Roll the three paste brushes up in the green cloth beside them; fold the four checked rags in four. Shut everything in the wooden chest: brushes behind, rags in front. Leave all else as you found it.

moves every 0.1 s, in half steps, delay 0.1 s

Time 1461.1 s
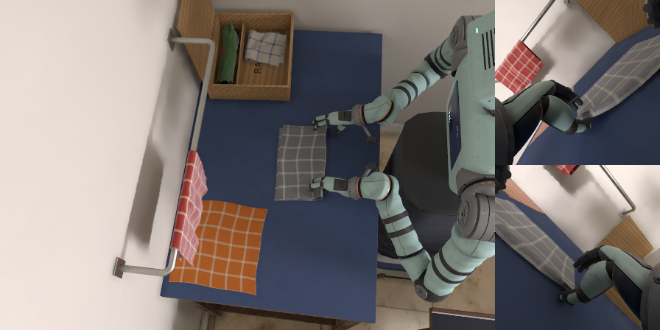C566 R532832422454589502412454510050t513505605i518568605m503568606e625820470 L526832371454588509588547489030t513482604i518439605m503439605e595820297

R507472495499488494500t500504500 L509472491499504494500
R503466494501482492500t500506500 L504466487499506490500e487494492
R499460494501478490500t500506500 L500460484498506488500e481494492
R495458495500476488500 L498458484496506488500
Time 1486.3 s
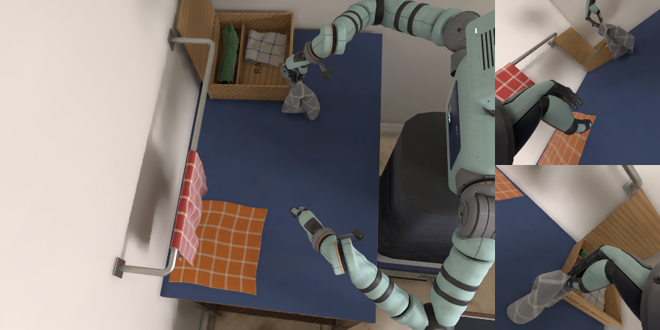C566 R509787439502600496402502521000t511531605i519541605m503544606e570776491 L510806341479592532555538426030t513482604i518439605m503439605e588804274

R499476450496494503500e468492472 L497500510511516507500
R502476451496496503500e470492470 L498500512511516507500
R502476451496496501500e470488472 L498498512511518507500
R501476449496494501500e470484470 L498498512509518507500
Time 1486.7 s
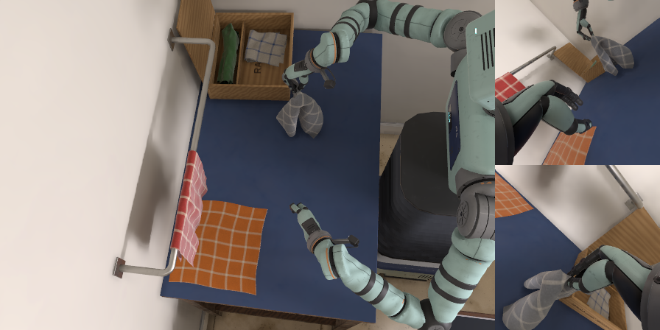C566 R509783429500600495402501518000t511531605i519541605m503544606e563773485 L509806343479589541545546423030t513482604i518439605m503439605e587806277

R501476449496494503500e472486469 L497500510509518507500
R500476454496496503500e474486469 L497500510511518507500
R500478458496496503500e476488471 L499500510509516505500
R501482464e480490474 L499498510507512505500
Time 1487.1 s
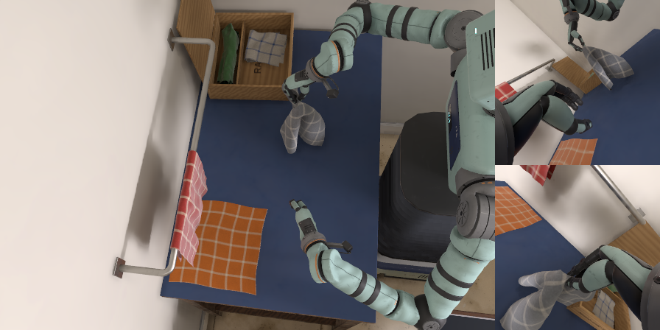C566 R509779418500600492401501514000t511531605i519541605m503544606e557769479 L508807346481584551532554422030t513482604i518439605m503439605e585807280

R503486475498498500500 L499496506504508503500
R502488486498498502500 L501498504504506501500
R503494492 L503498504
hold
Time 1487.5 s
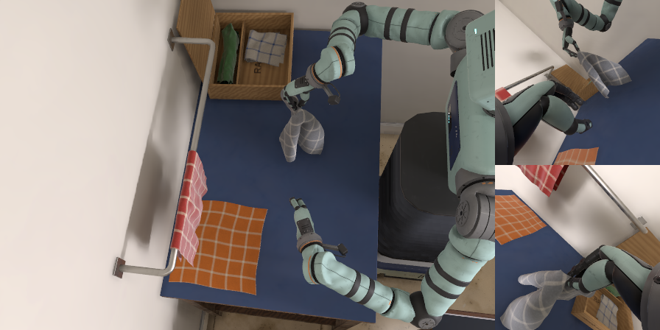C566 R509777413499600491401500512000t511531605i519542605m503544606e555768476 L508807347482582555526558422030t513482604i518439605m503439605e584808281

R502496502
hold
hold
hold
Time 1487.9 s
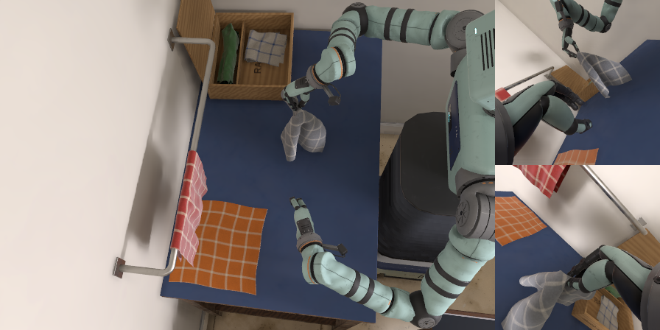C566 R508776413499600491401500512000t511531605i519542605m503544606e555768476 L508807347482582555526558422030t513482604i518439605m503439605e584808281

hold
hold
hold
hold
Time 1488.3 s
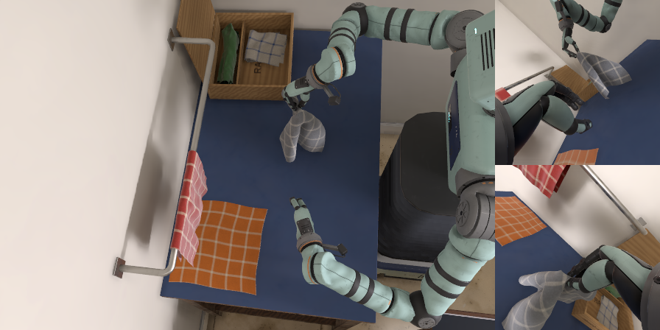C566 R508776413499600491401500512000t511531605i519542605m503544606e555768476 L508807347482582555526558422030t513482604i518439605m503439605e584808281

hold
hold
hold
R503498504
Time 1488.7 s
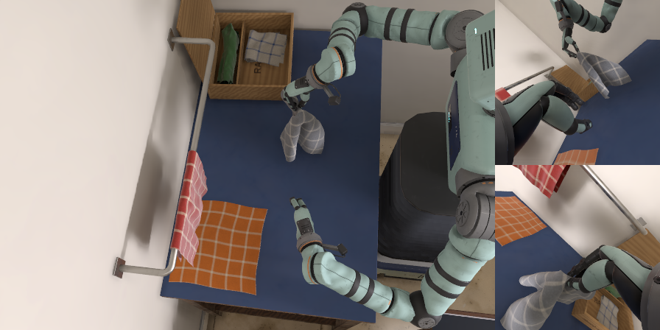C566 R508776413499600491401500512000t511531605i519542605m503544606e555768476 L508807347482582555526558422030t513482604i518439605m503439605e584808281

R504500503
R507504505
R507512507
R509518511
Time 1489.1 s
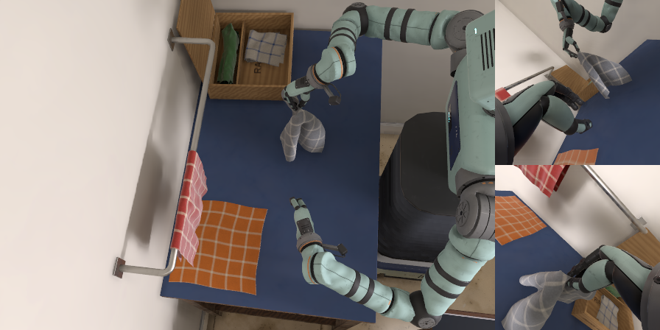C566 R509778414499600491401500512000t511531605i519542605m503544606e556770477 L508807347482582555526558422030t513482604i518439605m503439605e584808281

R510520513
R510522515
R510520515500500498500
R512518517e519526510
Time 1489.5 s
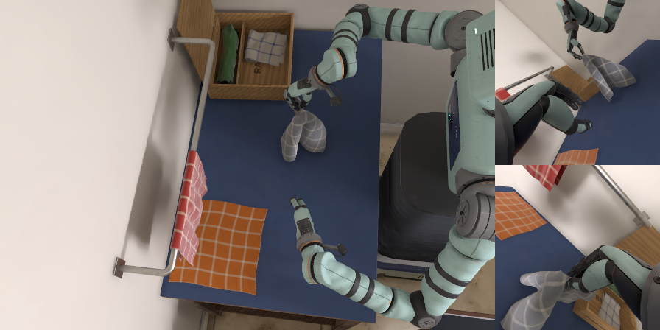C566 R511783416499600491401500512000t511531605i519542605m503544606e560774479 L508807347482582555526558422030t513482604i518439605m503439605e584808281

R513518521498500498500
R513516522
R513516522498500498500
R513516521
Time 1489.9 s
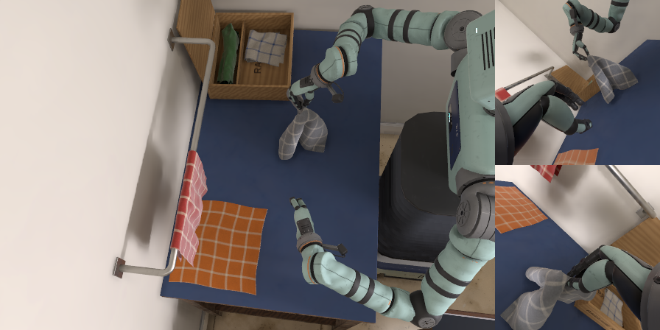C566 R513788421500599490401501512000t511531605i519541605m503544606e565779483 L508807347482582555526558422030t513482604i518439605m503439605e584807281

R513516521498500498500
R513516521
R511514523498500498500
R513514522
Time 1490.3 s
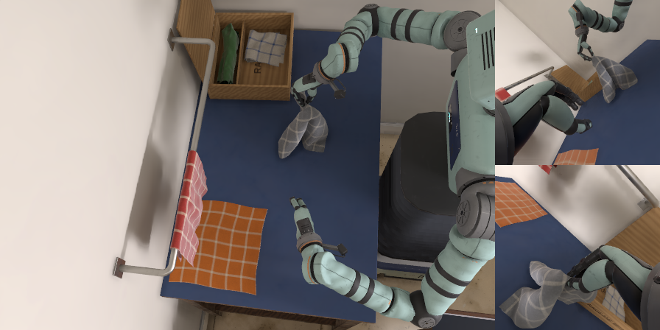C566 R515792425501599488401503512000t511531605i519541605m503544606e570783487 L508807347482582555526558422030t513482604i518439605m503439605e584807281

R513516522498500498500
R513516521
R513516521498500498500e523520509
R511516521498500498500e525520509
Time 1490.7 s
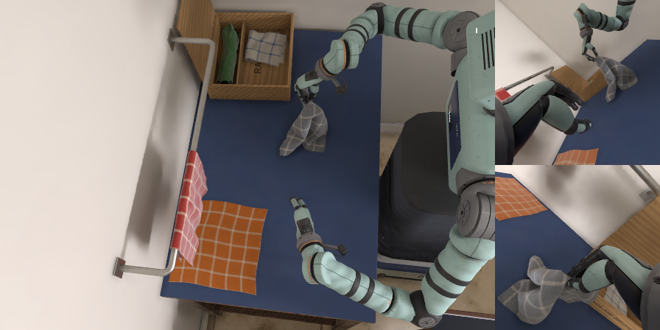C566 R518796430503599486401504512000t511531605i519541605m503544606e576786490 L508807347482582555526558422030t513482604i518439605m503439605e584808281

R511516521e525516509
R513516521500500498500e528514510
R513518521498500498500e528514510
R511516521498502498500e528514510
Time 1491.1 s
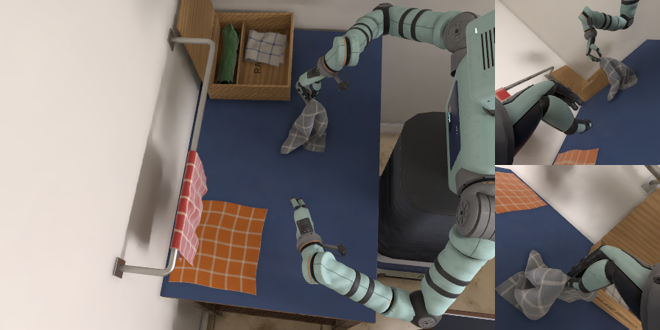C566 R520800434504599485401506512000t511531605i519541605m503544606e582789492 L508807347482582555526558422030t513482604i518439605m503439605e584807281

R513516522
R513516521500500498500
R511518521
R511518521498500498500
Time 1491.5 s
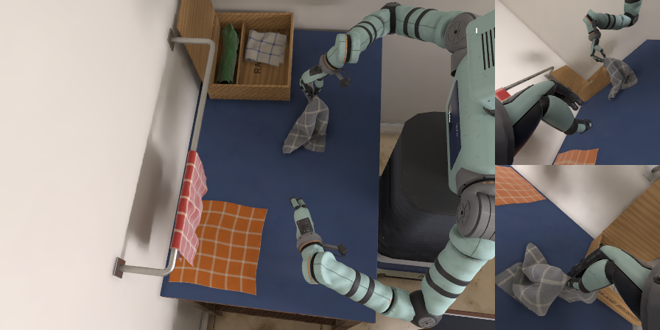C566 R522805440505599484401507512000t511531605i519541605m503544606e588792495 L508807347482582555526558422030t513482604i518439605m503439605e584807281

R513516521
R513516521
R511516519498500500500
R510514517
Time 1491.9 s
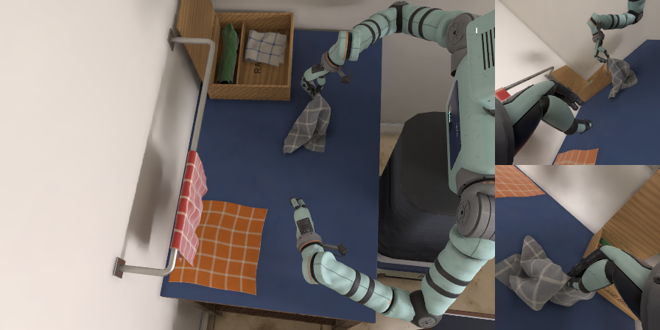C566 R524809444506598483401508512000t511531605i519541605m503544606e595794497 L508807347482582555526558422030t513482604i518439605m503439605e584807281

R508510513
R505504507500500498500
hold
R502498502
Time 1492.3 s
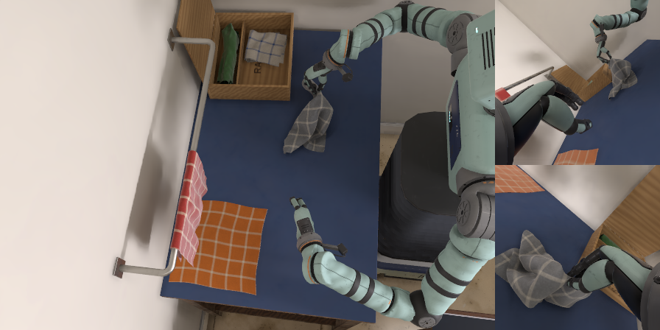C566 R525811446507598482401509512000t511531605i519541605m503544606e597794498 L508807347482582555526557422030t513482604i518439605m503439605e584807281

hold
hold
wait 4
R502500502 L501498506498498500500t500501500i500499500m500499500
R503504504 L500500514496492499500t500504500i500496500m500496500
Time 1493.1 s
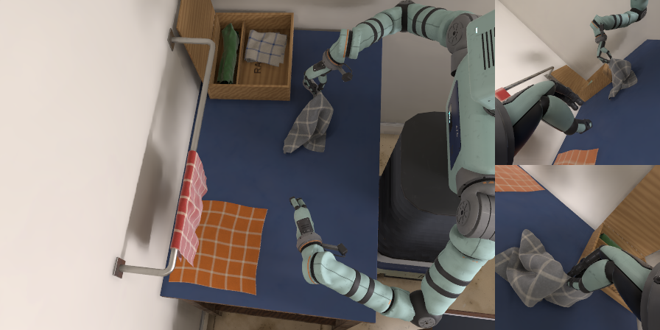C566 R525812447507598482401509512000t511531605i519541605m503544606e598794498 L508807348482582554526557422030t513482604i518439605m503439605e584808281

R505510507 L499500526491486495500
R506516511 L499502536487482492500
R506518513 L497504541487478492500
R506520513e520516495 L496504543487476492500
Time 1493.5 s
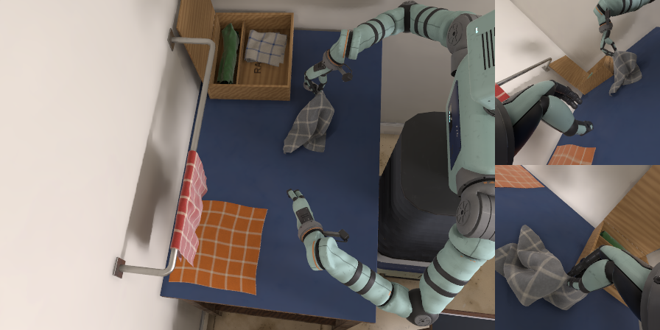C566 R526815449507598482401509512000t511531605i519541605m503544606e601796498 L507808355480587544540549422037t512485604i518436606m503436605e582808283

R506520513 L496502545487474492500
R506520513 L496502545485474492500
R506520513 L496502545485476492500e472512546
R506520513 L496504543487476492500
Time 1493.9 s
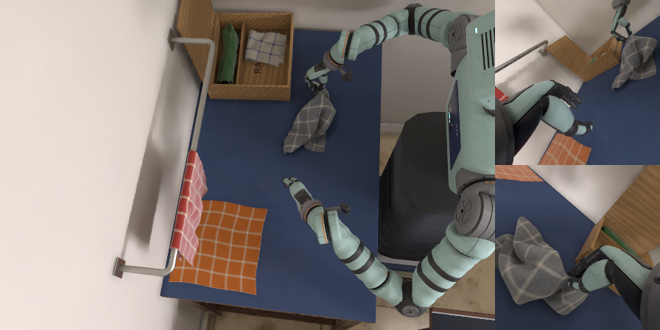C566 R527821452507598482401509512000t511531605i519541605m503544606e606798497 L505810364479593530557537427038t513486604i518435606m503435605e576810290

R506518513 L495504541487476494500
R506516511 L495502539487478494500
R505512507 L498500529491484495500
R503506504 L500498516496490497500
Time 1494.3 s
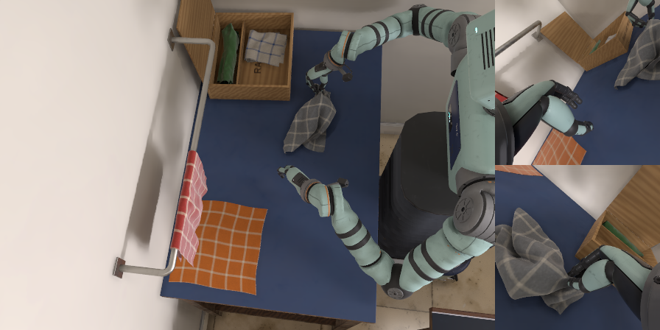C566 R527825455507598482401509512000t511531605i519541605m503544606e609799497 L504811372480596519570527434038t513486604i518435606m503435605e570811300

R502500502 L501498506
L500498502498498500500
L502496500
hold
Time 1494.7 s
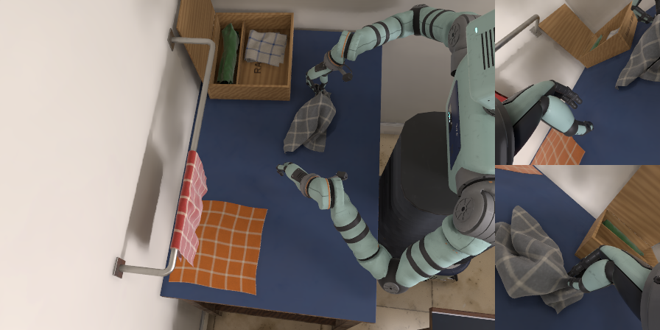C566 R528825455507598482401509512000t511531605i519541605m503544606e610799498 L504811373481597517572526436038t513486604i518435606m503435605e570811302

hold
hold
R501496496 L502498498
hold
L502498498
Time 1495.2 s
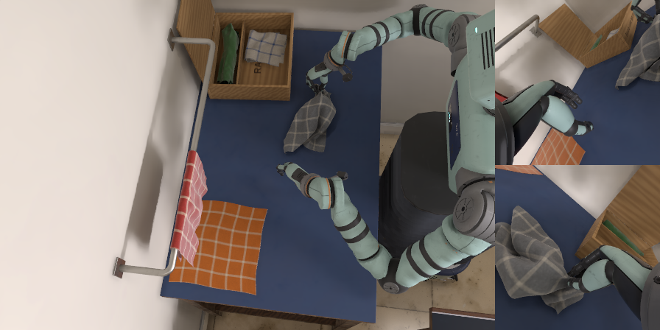C566 R528825455507598482401509512000t511531605i519541605m503544606e609799497 L504811373481597517572526436038t513486604i518435606m503435605e570811302

L502498498
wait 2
Rt503514496i498492497m501496498 L501498506500498498500
Rt502503498i499503500m500504499 L500500514500496498500
Rt502492499i500515501m500513499 L499504524499490496500
